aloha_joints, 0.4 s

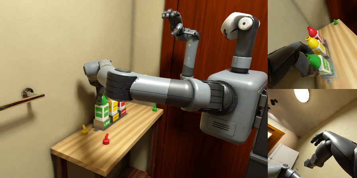R joints 57 8 11 127 93 -68 11, 370 18 572, -19 93 -32, 6 33 94, 68, tips 17 4 124, 27 89 125, 6 89 125, -16 89 121. L joints 79 72 -72 92 111 -54 -22, 653 209 160, -1 0 -100, -58 82 0, 54, tips 16 -12 124, 27 -83 125, 6 -82 125, -15 -75 121. Torso joints 613. Base. Camera -114 829 521, 63 -73 -28, -75 -66 4
[1.378, 1.249, -1.252, 1.598, 1.937, -0.951, -0.388, 0.56, 0.016, -0.012, 0.124, 0.027, -0.083, 0.125, 0.006, -0.082, 0.125, -0.015, -0.075, 0.121, 1.001, 0.137, 0.186, 2.220, 1.631, -1.192, 0.184, 0.71, 0.017, 0.004, 0.124, 0.027, 0.089, 0.125, 0.006, 0.089, 0.125, -0.016, 0.089, 0.121, 0.613, 0.000, 0.000, 0.000]

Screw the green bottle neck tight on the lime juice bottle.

[1.428, 1.327, -1.407, 1.872, 1.305, -0.886, 0.720, 0.62, 0.016, -0.010, 0.124, 0.027, -0.085, 0.125, 0.006, -0.084, 0.125, -0.015, -0.078, 0.121, 1.002, 0.137, 0.187, 2.217, 1.632, -1.193, 0.183, 0.72, 0.017, 0.004, 0.124, 0.028, 0.088, 0.125, 0.006, 0.089, 0.125, -0.017, 0.089, 0.121, 0.613, 0.000, 0.000, 0.000]
